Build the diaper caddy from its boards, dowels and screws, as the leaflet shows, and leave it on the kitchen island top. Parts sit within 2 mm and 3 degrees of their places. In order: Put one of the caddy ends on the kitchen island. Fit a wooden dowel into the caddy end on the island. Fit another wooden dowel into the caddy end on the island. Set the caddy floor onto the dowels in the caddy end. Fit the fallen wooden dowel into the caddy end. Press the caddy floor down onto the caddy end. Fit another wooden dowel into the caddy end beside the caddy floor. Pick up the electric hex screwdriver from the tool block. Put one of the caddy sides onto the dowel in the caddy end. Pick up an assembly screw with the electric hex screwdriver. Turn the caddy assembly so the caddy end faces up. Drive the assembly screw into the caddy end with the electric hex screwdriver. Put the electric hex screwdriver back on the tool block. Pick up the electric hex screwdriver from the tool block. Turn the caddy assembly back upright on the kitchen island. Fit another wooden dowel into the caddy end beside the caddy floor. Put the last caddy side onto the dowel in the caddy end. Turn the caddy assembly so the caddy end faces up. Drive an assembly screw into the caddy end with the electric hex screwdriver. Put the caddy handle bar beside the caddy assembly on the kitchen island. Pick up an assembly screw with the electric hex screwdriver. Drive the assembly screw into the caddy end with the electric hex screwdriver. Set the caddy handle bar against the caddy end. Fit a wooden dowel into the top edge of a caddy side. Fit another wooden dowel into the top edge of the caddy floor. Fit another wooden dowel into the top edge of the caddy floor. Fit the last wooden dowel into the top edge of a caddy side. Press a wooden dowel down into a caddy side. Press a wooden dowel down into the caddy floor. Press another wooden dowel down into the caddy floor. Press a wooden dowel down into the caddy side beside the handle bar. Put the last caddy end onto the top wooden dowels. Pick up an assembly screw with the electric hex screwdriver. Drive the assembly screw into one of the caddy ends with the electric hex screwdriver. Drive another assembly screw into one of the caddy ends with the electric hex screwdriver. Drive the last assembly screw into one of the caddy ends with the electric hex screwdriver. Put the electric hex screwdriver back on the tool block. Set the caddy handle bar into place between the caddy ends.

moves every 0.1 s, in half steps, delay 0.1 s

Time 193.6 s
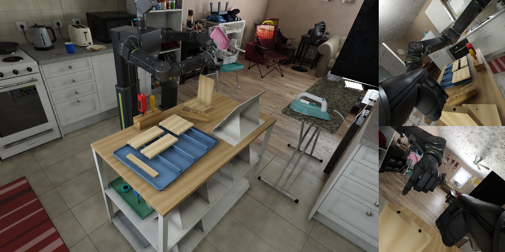C536 R557642619514594531561467572000t518537567i515538604m505537562r492534556l481533551e473624557 L540642638485594469516533593000t517463568i515462604m505464562r492466556l481467550e515609736

Li500499500
Li500499500
L497502498
R497502501
Li500499500
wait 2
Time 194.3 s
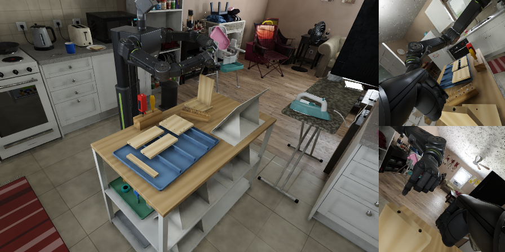C536 R557643620514594531561467572000t518537567i515538604m505537562r492534556l481533551e473624557 L540643638485594469516533593000t517463568i515462604m505464562r492466556l481467550e515609736

Li500499500
hold
L497500501
Li500499500
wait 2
L497500498i500499500
Lt500499501i499494502
Lt500500511i498483504
Lt498513530i497467504
Lt496536535i498457500
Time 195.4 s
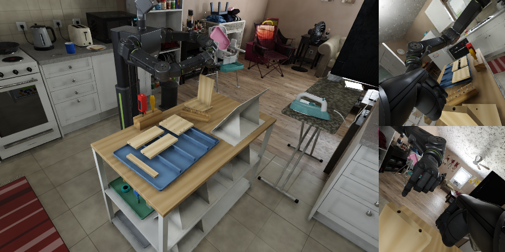C536 R557643620514594531561467572000t518537567i515538604m505537562r492534556l481533551e473624557 L541643638485594469516533593000t517464579i514450607m505464562r492466556l481467550e515609736

Lt496546525i499461497l501500500
Lt497535509
Lt499518499
Lt499506498
Lt500503499
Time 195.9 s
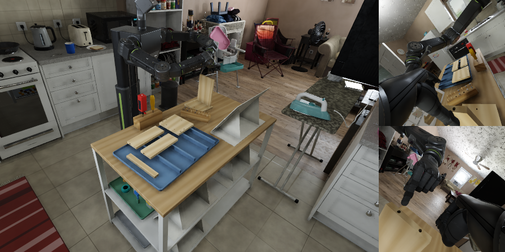C536 R557643620514594531561467572000t518537567i515538604m505537562r492534556l481533551e473624557 L540643638485594469516533593058t513508604i513412604m505464562r492466556l482467550e515609736

B499497497
B497488485
B494474468
B491460451
B488450439
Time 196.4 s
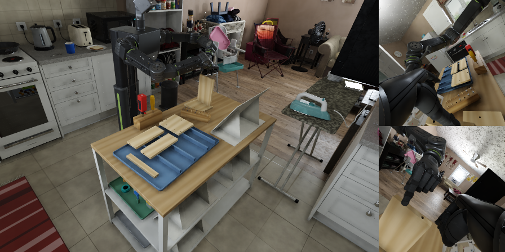C536 R549643601516594529567468567000t518537567i515538604m505537562r492534556l481533551e458624544 L534643621482594470524534591060t513510603i513411604m505464562r492466556l482467550e516609719

B486445433
B486444432
B487449437
B489458448
B493470463
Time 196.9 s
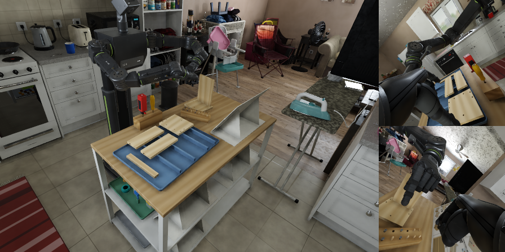C536 R514643549523594526580467550000t518537567i515538604m505537562r492534556l481533551e415624516 L504643572476594476544533584060t513510603i513411604m505464562r492466556l482467550e511609674

R504500508 B497484480
B500491488
B502484481
B504470465
B505457449
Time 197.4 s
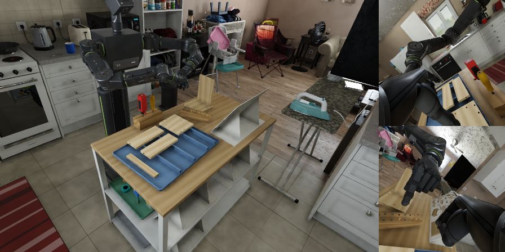C536 R503643534524594522584468543000t518537567i515538604m505537562r492534556l481533551e399624506 L495643558473593477551534579060t513510603i513411604m505464562r492466556l482467550e508609655

B505447437
B505442432
B506443433
B505449439
B504459450
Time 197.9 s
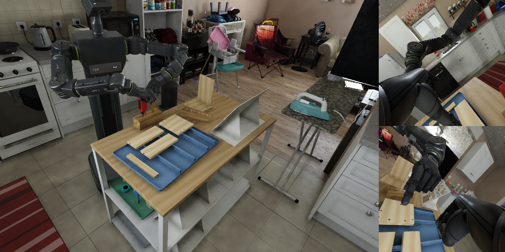C536 R458643485530594517592467522000t518537567i515538604m505537562r492534556l481533551e353624485 L455643510470594484568533566060t513510603i513411604m505464562r492466556l482467550e494609605

B503472465
B502486483
hold
hold
hold
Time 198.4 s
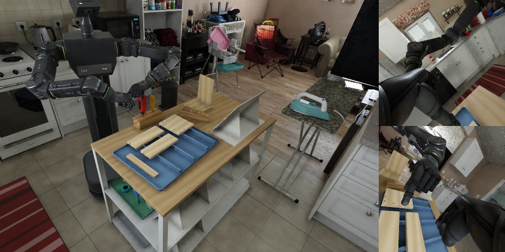C536 R445643475531594515593467516000t518537567i515538604m505537562r492534556l481533551e340624481 L444643500469594486572533561060t513510603i513411604m505464562r492466556l482467550e488609592

hold
hold
hold
hold
hold
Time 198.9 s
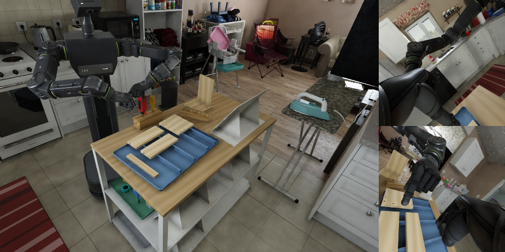C536 R445643475531594515593467516000t518537567i515538604m505537562r492534556l481533551e340624481 L444643500469594486572533561060t513510603i513411604m505464562r492466556l482467550e488609592

hold
hold
hold
L506506502491504492500t500495501i500502500
L519518508484506484500t500488501i500507501
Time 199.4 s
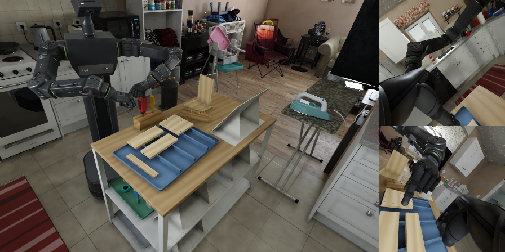C536 R445643475531594515593467516000t518537567i515538604m505537562r492534556l481533551e340624481 L445643500469594485573533560059t513510603i513412604m505464562r492466556l482467550e488609592

L540538530483506476500t500484501i500511501
L557556551491502472500t500486501i500514501
L575564564497496469500t500487500i500514500
L588564563502492470500t500487500i500513500
L598558556502488472500t500487500i500512500
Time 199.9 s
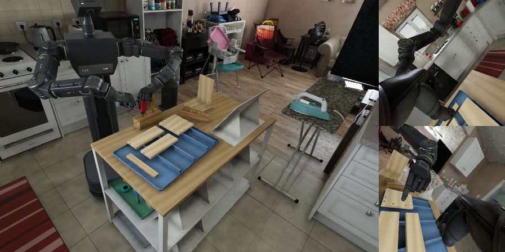C536 R445643475531594515593467516000t518537567i515538604m505537562r492534556l481533551e340624481 L458654509488597478578523558029t513489605i513431605m505464562r492466556l482467550e488611604

L606554547503484475500t500490500i500512500
L612548539500482476500t500499500i500504500l500500499e496498541
L615546534496480478500i500501500e496496534
L618542530492478480500t500498500i500503500
L618540530490474483500t500496499i500505499
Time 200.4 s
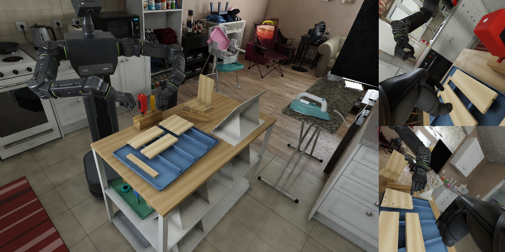C536 R445643475531594515593467516000t518537567i515538604m505537562r492534556l481533551e340624481 L484665517507597477573511568018t513482605i513440605m505464562r492466556l482467550e487611613

L617542532487472484500t500498500i500502500
L616542536484470484500t500498500i500502500
L613544544483470483500t500494499i500505499m500499499r500500498l500500499
L610546552483468483500t500499500i500501500m500499500r501500500l500500501
L604548560484468481500t500495499i500505499m500500499r500500499l501500500
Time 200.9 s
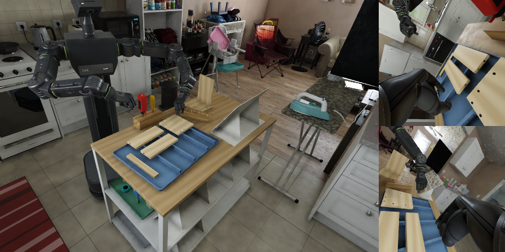C536 R445643475531594515593467516000t518537567i515538604m505537562r492534556l481533551e340624481 L509675525523592469558512580009t513476604i513445605m505463561r492466555l482467549e486612620

L600548567482466480500t500502501i500498501m500500501r500500501
L593546577484466477500
L585542581487468474500
L563530570493474478500t500501500
L540520555497482483500
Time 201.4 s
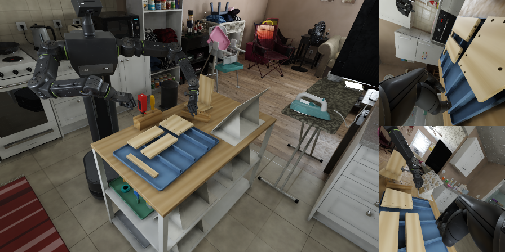C536 R445643475531594515593467516000t518537567i515538604m505537562r492534556l481533551e340624481 L530684540544584467541514590012t513478605i513443606m505463562r492466555l483467550e484613627

L523512540500488490500
L516510533501490491500
L514508532501490491500e495508511
L514508532500490490500e491512516
L517508539500490490500e491518520
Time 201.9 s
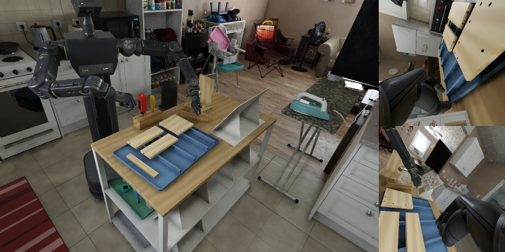C536 R445643475531594515593467516000t518537567i515538604m505537562r492534556l481533551e340624481 L535687547552581472534511593012t513478605i513443606m505463562r492466555l483467550e483613630

L519510550501490491500e487516525
L519512557504490491500e485512529
L518512561507488490500e485508529
L517512563508488491500e485508529
L517512567508488491500e484510530
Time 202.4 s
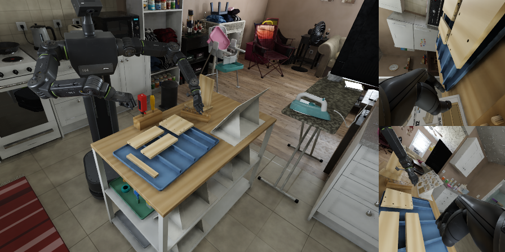C536 R445643475531594515593467516000t518537567i515538604m505537562r492534556l481533551e340624481 L540690558559578478527506596012t513478605i513443606m505463562r492466555l483467550e480615636

L515512569509488494500e481512531
L512510560509490494500
L508506545
L502504526504496498500
hold
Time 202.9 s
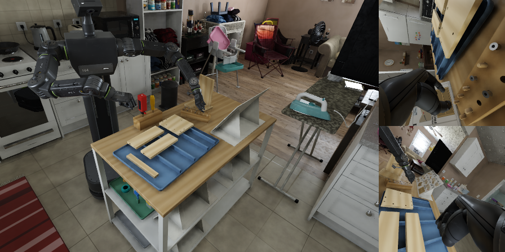C536 R445643475531594515593467516000t518537567i515538604m505537562r492534556l481533551e340624481 L543692570563577486522500598012t513478605i513443606m505463562r492466555l483467550e477617641

hold
hold
L496496502
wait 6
L497504501
L497512501
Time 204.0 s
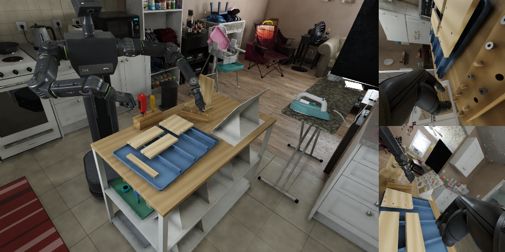C536 R445643475531594515593467516000t518537567i515538604m505537562r492534556l481533551e340624481 L543693570563577487521500598012t513478605i513443606m505463562r492466555l483467550e477617641

L497524501
L496532499498500499500e493542495
L496532499e491546496
L496526499e491542496
L496518499e493528495
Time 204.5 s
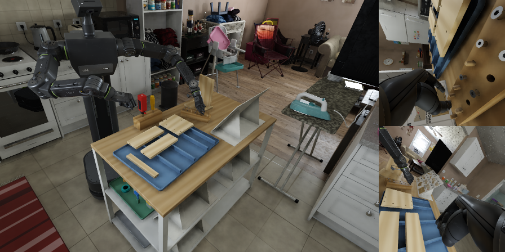C536 R445643475530594515593467516000t518537567i515538604m505537562r492534556l481533551e340624481 L543699570563576486521500598012t513478605i513443606m505463562r492466555l483467550e475624640

L494512501e495522497
Le496516499
L496502502
hold
hold
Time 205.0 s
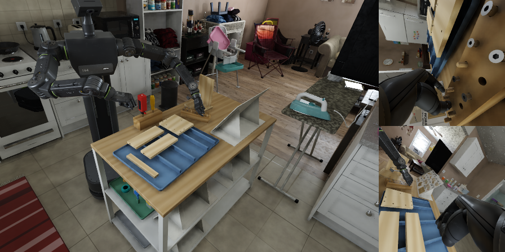C536 R445643475531594515593467516000t518537567i515538604m505537562r492534556l481533551e340624481 L543701570563576486521500598012t512478605i513443606m505463562r492466555l483467550e474628640

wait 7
Lt501498500i500503500
L498498503t500495500i500506500
hold
Lt500495500i500506500
L499496502t501495500i501506500
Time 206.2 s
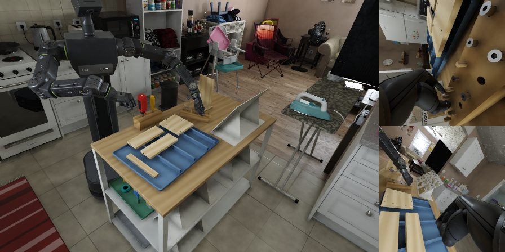C536 R445643475531594515593467516000t518537567i515538604m505537562r492534556l481533551e340624481 L543701570563576486521500598006t512474605i513448606m505463562r492466555l483467550e474628640

L499492502t501495500i500501500
L499486502t501495500
L499480502t500499500i500505499
L496476502t501496498i501508498m500500498r500500499l500500499
L494472501i501508498m500500497r500500498l500500498
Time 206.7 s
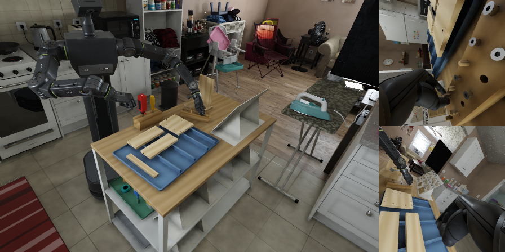C536 R446643475530594515593467516000t518537567i515538604m505537562r492534556l481533551e340624481 L544699570563576486521500598000t513470605i513452606m505463562r492466555l483467550e475626640

L494472501t500496499i501506499r500500497
L497472501t500501501i500499501m500500502r500500501l500500501
L497480501t499499501i500501500
Lt500497501
Lt500495500i500502500
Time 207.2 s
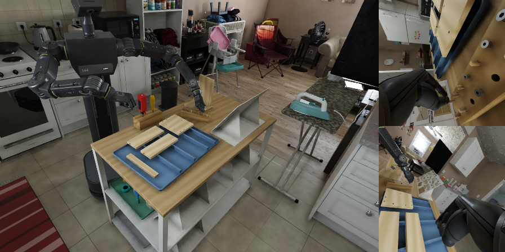C536 R445643475531594515593467516000t518537567i515538604m505537562r492534556l481533551e340624481 L543695570563576486521500598000t513468605i514457605m505463562r492466555l482467550e475622641

Lt500497499
Lt501495498i501506498m500500498r500500498l500500499
Lt500494498i501507498m500500497l500500498
Lr500500497
L496494502m500500497l500500498
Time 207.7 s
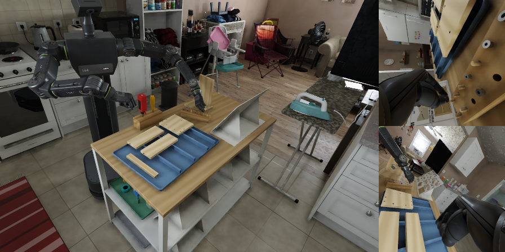C536 R445643475531594515593467516000t518537567i515538604m505537562r492534556l481533551e340624481 L543695570563576486521500598000t512466605i514457605m505463561r492466554l482467549e475622641

L496492502i501506498r500499498l500499498
Lm500500498
Lt501495498i501505498
hold
hold
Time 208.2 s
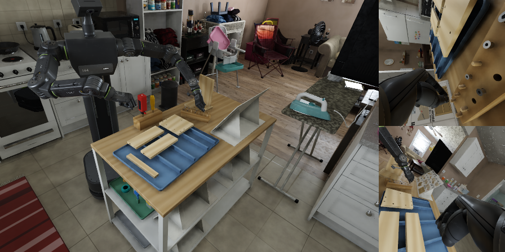C536 R445643475531594515593467516000t518537567i515538604m505537562r492534556l481533551e340624481 L543694570563576486521500598000t512466605i514457605m505463558r492466551l482466546e475621642

hold
L496490502t501497499i501503499
L496482502t500504500i499496501m500500502r500500501l500500501
Lt500511500i499488501m500500504r500500502l501501502
Lt500513500i498486500m500500505r500500503l501501503
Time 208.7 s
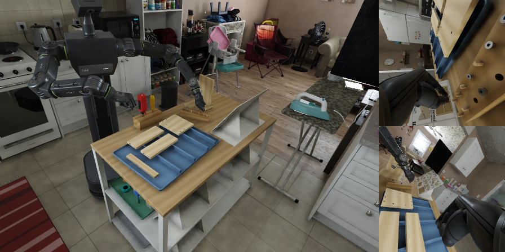C536 R445643475531594515593467516000t518537567i515538604m505537562r492534556l481533551e340624481 L543692570563576486521500598000t512469604i514454606m505463559r492466552l482467547e475620642

L497494501t500510500m500500503r500500502
Lt500505500r500500502
Lt500501500l500500501
hold
hold
hold
Lr500501500
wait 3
L496504502
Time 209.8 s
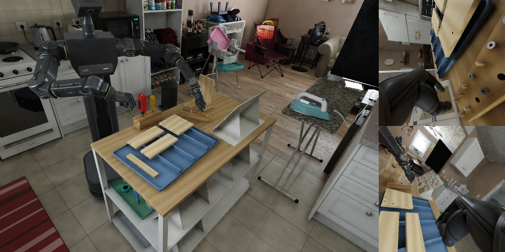C536 R445643475531594515593467516000t518537567i515538604m505537562r492534556l481533551e340624481 L543692570563576486521500598013t512479604i513443605m505463562r492467555l482467550e475620642

L496514502
L498526503
L498534503501498498500
L496534502
L496530502
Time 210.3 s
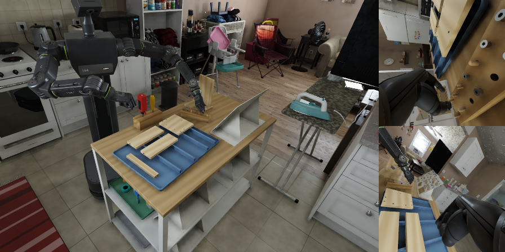C536 R445643475531594515593467516000t518537567i515538604m505537562r492534556l481533551e340624481 L544697570563576487520500598013t512479604i513443605m505463562r492467555l482467550e475624641

L494520501500500500500
L497512501
L497506501
hold
L496498502
